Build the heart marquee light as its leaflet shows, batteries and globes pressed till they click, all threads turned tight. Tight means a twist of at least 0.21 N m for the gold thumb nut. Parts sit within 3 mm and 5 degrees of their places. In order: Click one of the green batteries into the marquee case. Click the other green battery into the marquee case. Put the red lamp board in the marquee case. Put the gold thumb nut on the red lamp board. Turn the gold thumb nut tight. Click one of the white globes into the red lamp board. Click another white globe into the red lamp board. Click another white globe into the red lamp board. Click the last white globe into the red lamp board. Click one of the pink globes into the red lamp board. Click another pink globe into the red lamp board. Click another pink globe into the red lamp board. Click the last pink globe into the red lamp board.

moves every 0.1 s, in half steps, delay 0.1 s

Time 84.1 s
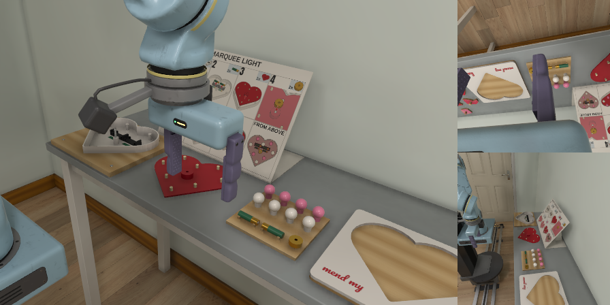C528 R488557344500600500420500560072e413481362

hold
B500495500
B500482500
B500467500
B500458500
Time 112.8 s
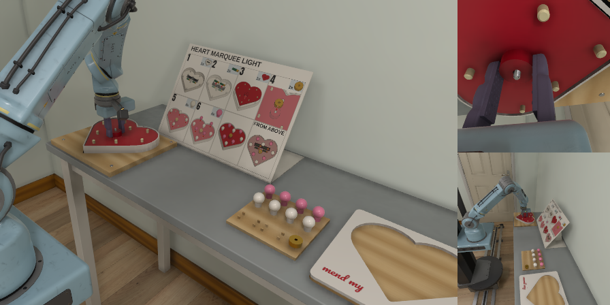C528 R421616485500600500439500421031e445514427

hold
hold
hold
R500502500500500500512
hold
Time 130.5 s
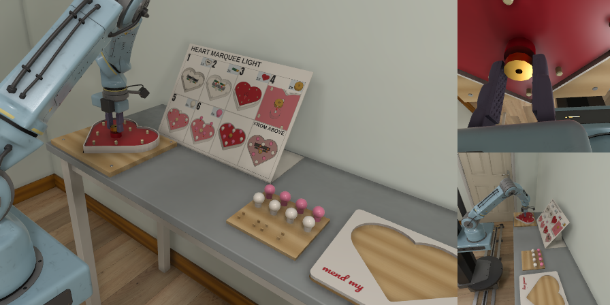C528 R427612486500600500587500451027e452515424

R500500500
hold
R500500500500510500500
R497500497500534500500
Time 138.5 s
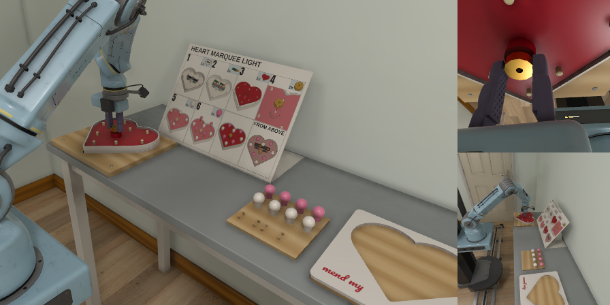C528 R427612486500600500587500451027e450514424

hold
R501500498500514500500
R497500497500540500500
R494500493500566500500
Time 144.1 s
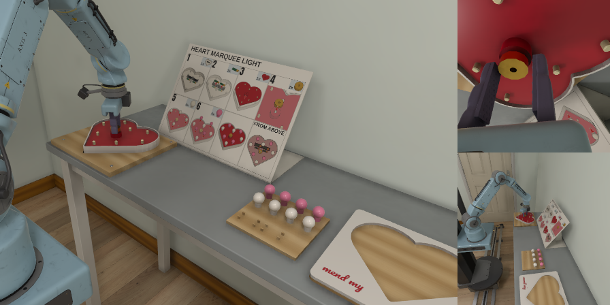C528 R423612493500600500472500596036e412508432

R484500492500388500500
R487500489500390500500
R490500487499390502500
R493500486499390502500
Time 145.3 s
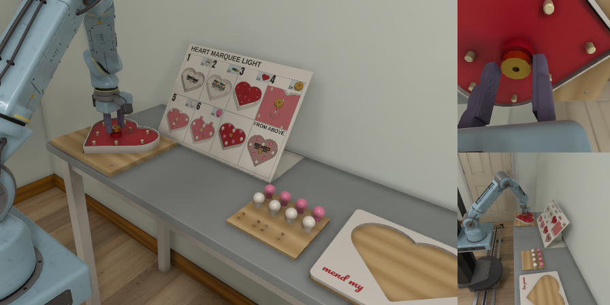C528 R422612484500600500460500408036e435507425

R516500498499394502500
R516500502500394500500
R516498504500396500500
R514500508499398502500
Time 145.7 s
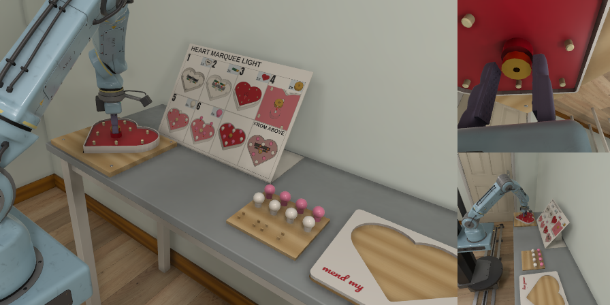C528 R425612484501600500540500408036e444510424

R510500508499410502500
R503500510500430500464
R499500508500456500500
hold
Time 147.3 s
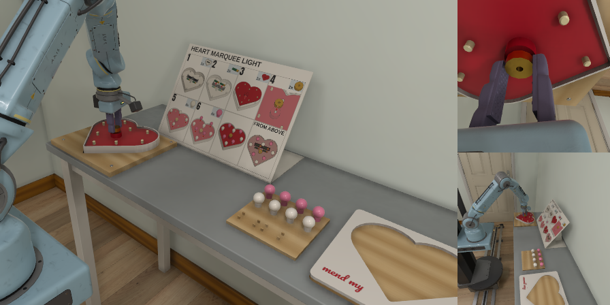C528 R422612485500600500454500411027e433507426

R490502509500608500500
R493502512501610498500
R495502513501610498500
R499502514500608500500
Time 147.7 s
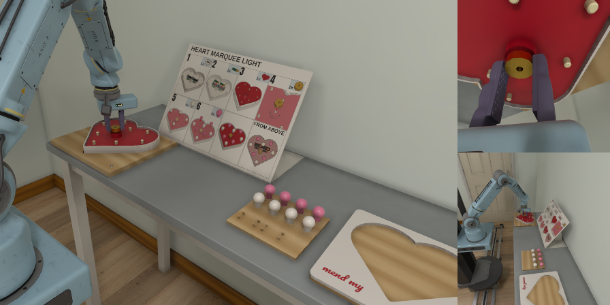C528 R420612487500600500403500474027e424506428

R500502515500608500500
R503502514500608500500
R506502513501608498500
R510502513501608498500
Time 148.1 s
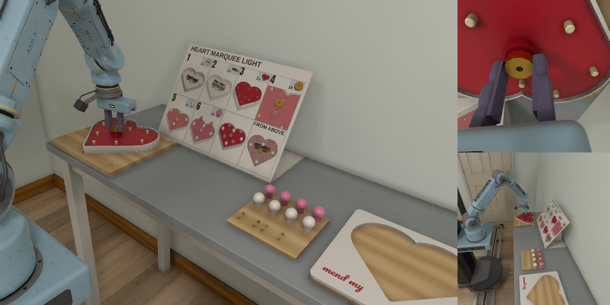C528 R421612490500600500411500545027e418506430

R511502511500608500500
R514502508500608500500
R515502506501608498500
R516502502501608498500
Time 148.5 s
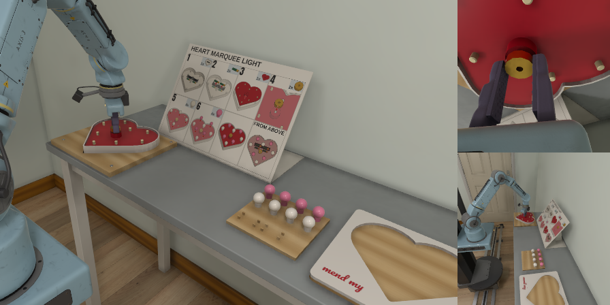C528 R423612492499600500473500596027e410508432

R515502500501610498500
R516502498501608498500
R516502493501610498500
R514502493501610498500
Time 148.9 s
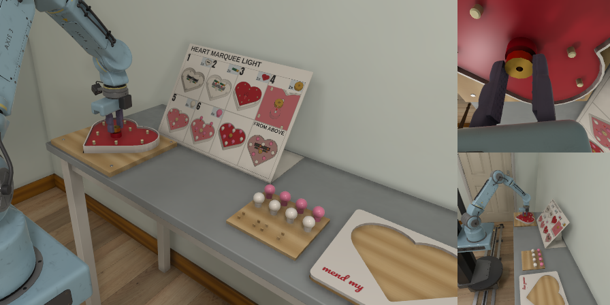C528 R425612491499600500553500585027e402509433

R511502489501608498500
R509502488501610498500
R507502488501604498500
R504502489501592496500
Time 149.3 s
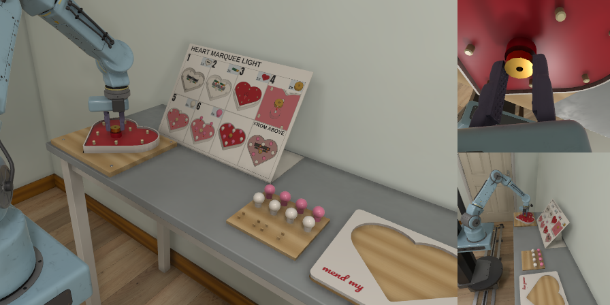C528 R427612489499600500598501518027e394512435

R502502490500576496500
R501502492499562497500e476510501
R501502492501552498500e482508502
R500502494501546498500
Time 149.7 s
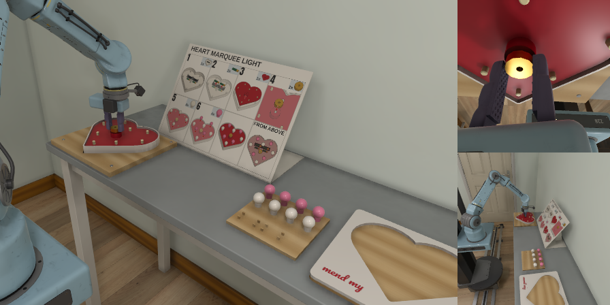C528 R427612487500600500594500465027e386514435

R500502496500540500500
R500502496500536500500
R500502496498526499500
R501502496498512499500
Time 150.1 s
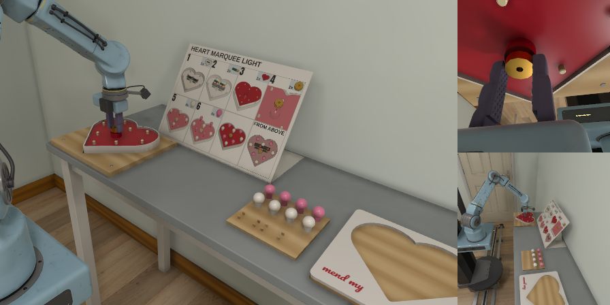C528 R426612486500600500579500439027e382516436

R503502499
hold
R503502499501502498500
hold
hold
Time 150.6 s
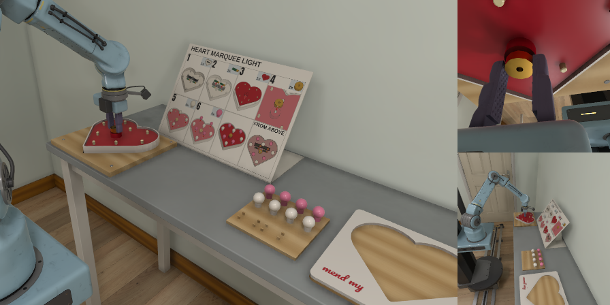C528 R426612486500600500578500438027e381516436

R503502499498500499510
hold
hold
hold
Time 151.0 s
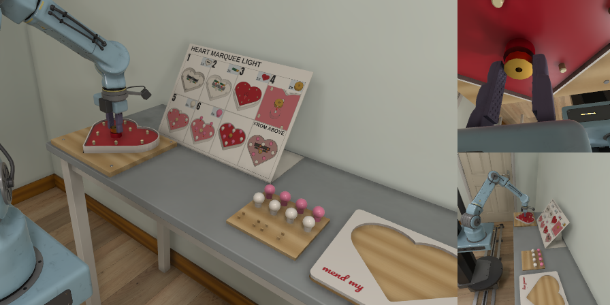C528 R427612486500600500578500438033e381516436

R500500500500500500500
R500500500
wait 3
R503478497
R513460490500496500500
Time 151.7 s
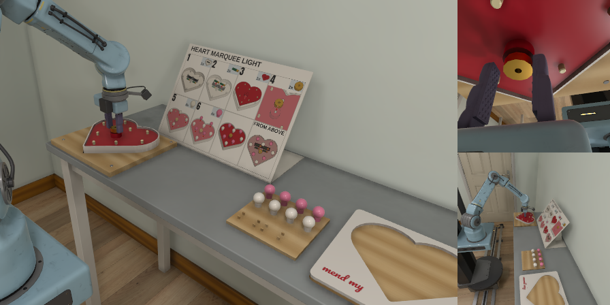C528 R427612486500600500578500438037e381516436

R541460473500482500500
R571470455500468500500
R588484445499460502500
R590494441499458502500
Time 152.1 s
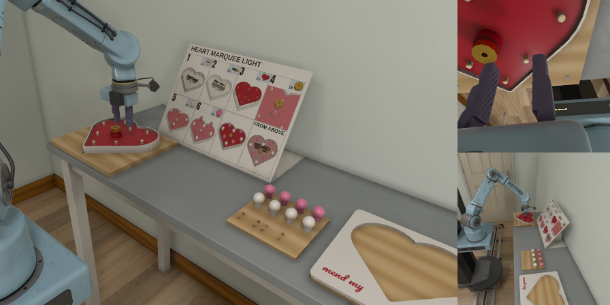C528 R438604479500600500588500452037e388509431

R593500440498458499500
R593498438498458499500
R592500442499458502500
R592500442499458502500
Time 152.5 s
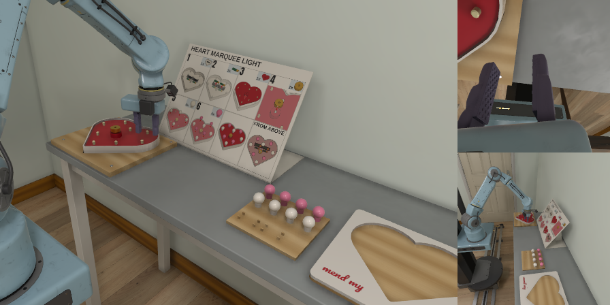C528 R458604466500600500598500482037e405504428

R593500440500458500500
R593500440500458500500
R593500440500460500500
R590500441500460500497
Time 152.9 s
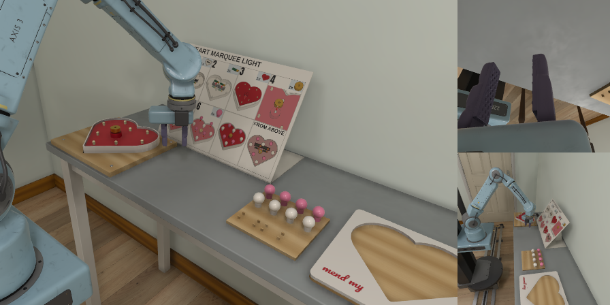C528 R478604453500600500599500514037e422501423

R590500441497458501500
R590500441497458501500
R590502441500458500500
R590500441500458500500
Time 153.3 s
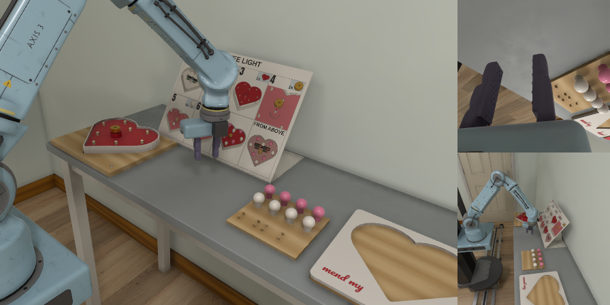C528 R499604440500600500589500545034e438502417

R592500442500460500500
R589504443500460500500
R581510448500464500500
R566516457500470500500
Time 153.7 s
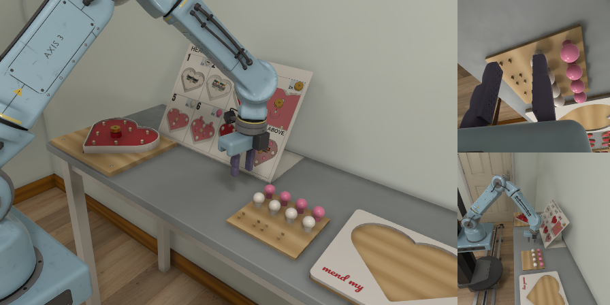C528 R518604428500600500572500570034e454505410

R544522470500480500500
R523524485500490500500
R505518498500496500500
hold
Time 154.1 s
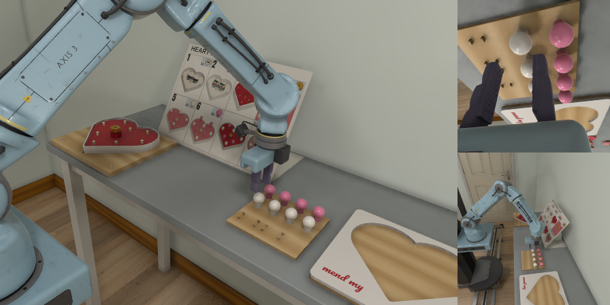C528 R527609422500600500562500579034e463510406

hold
hold
R498518499
R496536499
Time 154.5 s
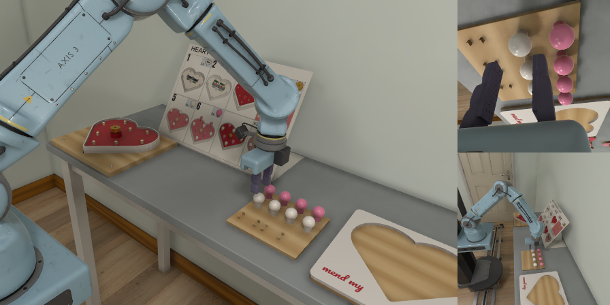C528 R527610422500600500562500579034e464510406

R496540499
R497530497
R499516497
hold
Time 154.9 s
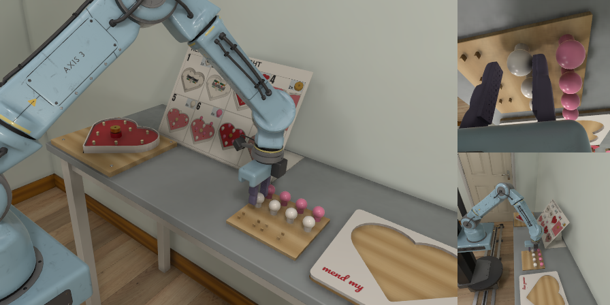C528 R526617422500600500562500579034e466513408

hold
R499500502500500500466
hold
R500500500
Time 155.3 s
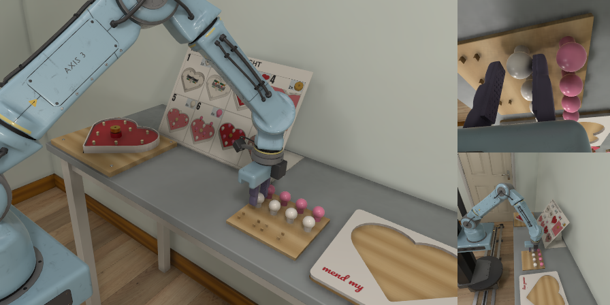C528 R526617422500600500562500579027e466513408

hold
hold
hold
R500476500
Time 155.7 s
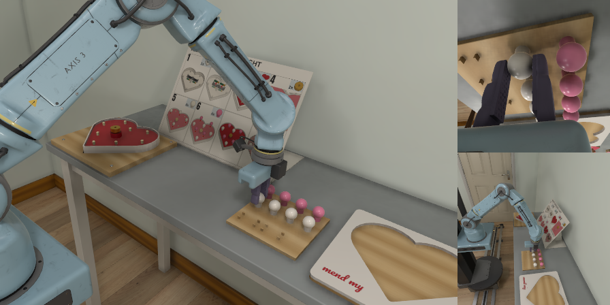C528 R526617422500600500562500579024e467513408

R495452502
R479432511
R457428522
R433446534
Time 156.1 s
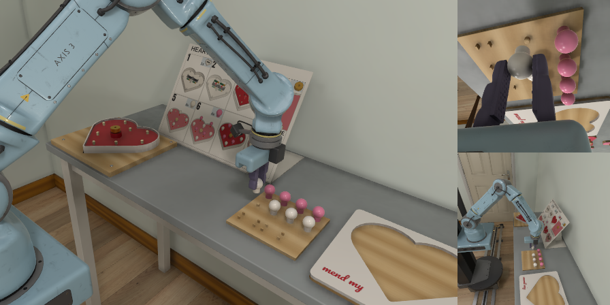C528 R523606423500600500562500579024e462508406

R414470544
R408490548
R406496547500500500500
R404500548
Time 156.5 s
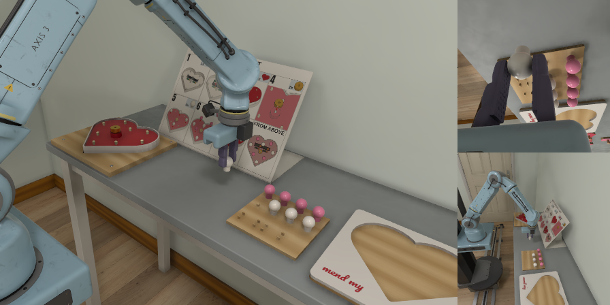C528 R504601433500600500562500579024e447500408

R404500546
R406500547
R406498549
R406500549500500500500
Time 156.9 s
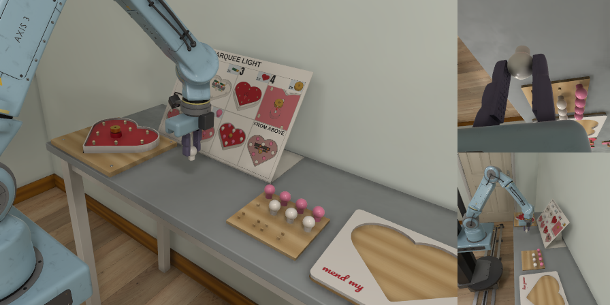C528 R483600443500600500562500579024e434495410

R404500546
R404500546
R406500547
R406500549
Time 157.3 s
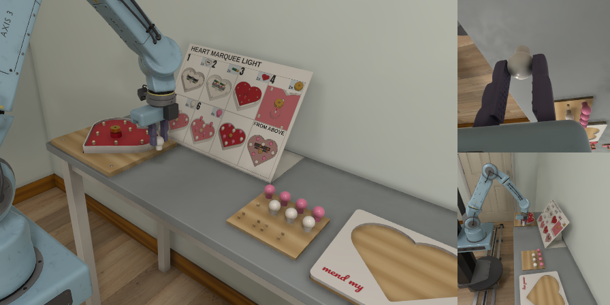C528 R459600454500600500562500579024e419493412

R404500548
R406500547
R406500547
R406500547
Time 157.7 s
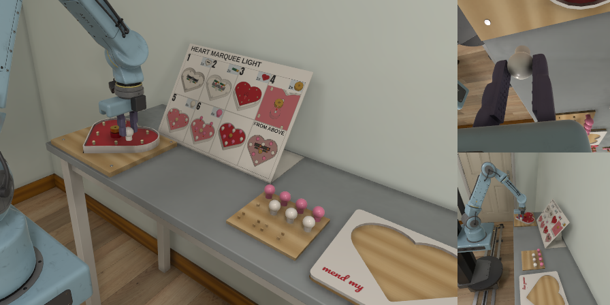C528 R440600463500600500562500579024e410493414

R406502547
R412504543
R423506538
R447512526
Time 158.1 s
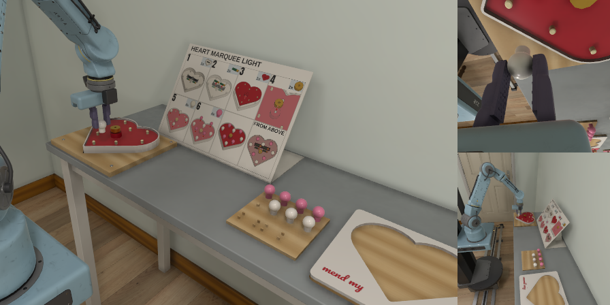C528 R420601473500600499562501579024e400495417

R470516516
R488510508
hold
hold
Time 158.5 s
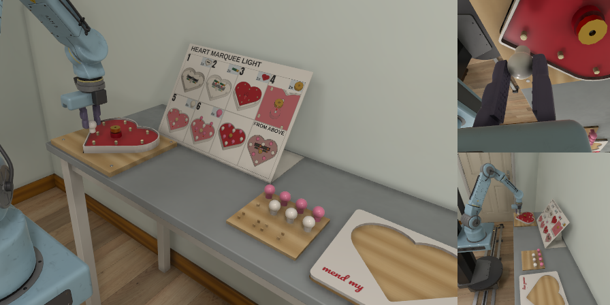C528 R414603476500600500562501579024e395498419

hold
R501516498
R501532498
R501536498501500498500
R501530498
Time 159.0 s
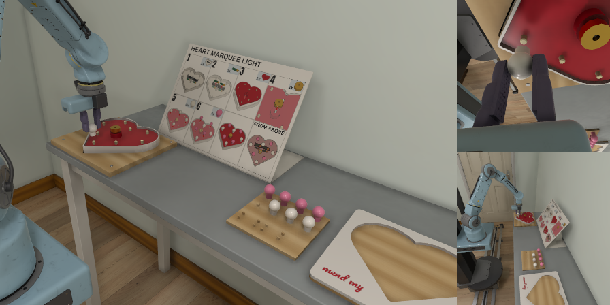C528 R414607476500600499562501579024e396499421

R501524498
R500522500
R500520500
R500520500
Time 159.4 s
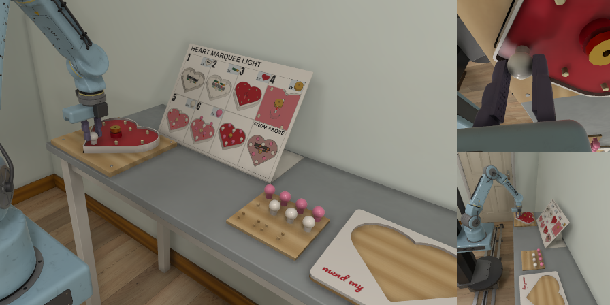C528 R415613476500600500562500578024e396502425

hold
hold
R500506500
R500496500
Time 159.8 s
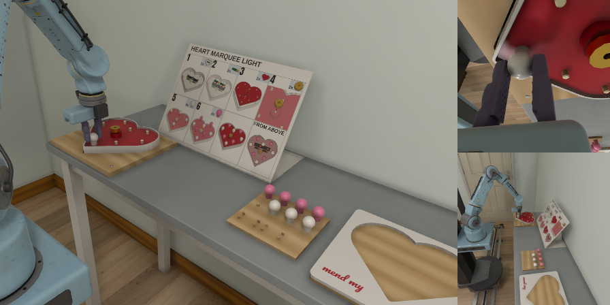C528 R415613476500600500562500578024e396502425

R500492500
hold
hold
hold
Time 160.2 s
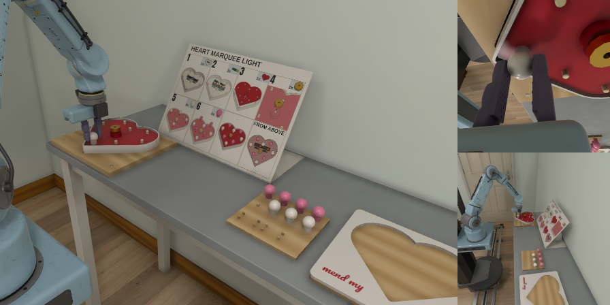C528 R415612476500600499562501579024e396502424

R500500500
R500504500502500501510
hold
hold
R500500500
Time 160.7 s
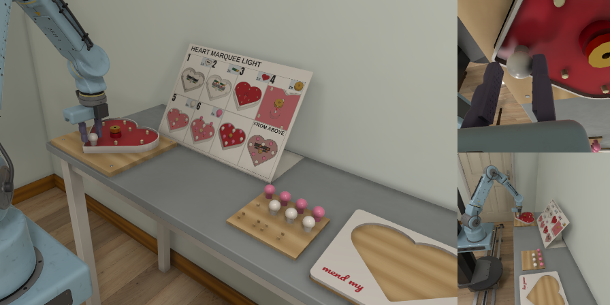C528 R415612476499600500562500579034e396502424

hold
hold
R504480500
R514460497
R545460479
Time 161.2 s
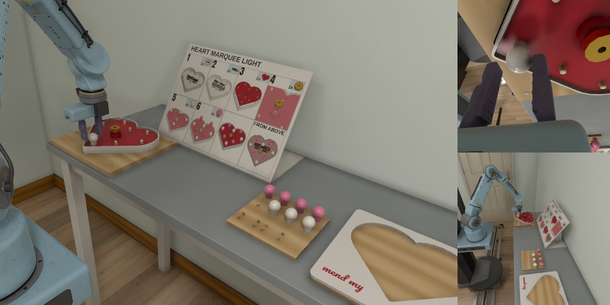C528 R415610476500600500562500579034e396501423

R578472460
R597486450
R600494449
R597500450
